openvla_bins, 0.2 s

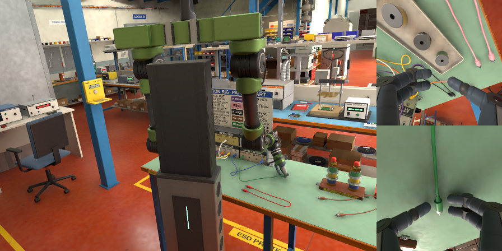R 565 298 1540, 35 88 33, -9 -32 94, 27, tips 0 -23 129, 12 22 131, -12 22 130. L -27 178 1715, 5 81 58, -99 11 -7, 27, tips 0 22 129, 12 -21 131, -12 -22 131. Base. Camera 838, -9 -94 -33

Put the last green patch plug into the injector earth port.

128 129 128 128 128 128 55 128 128 128 128 128 128 128 128 128 128 128 128 128 128 128 54 128 128 128 128 128 128 128 128 128 128 128 128
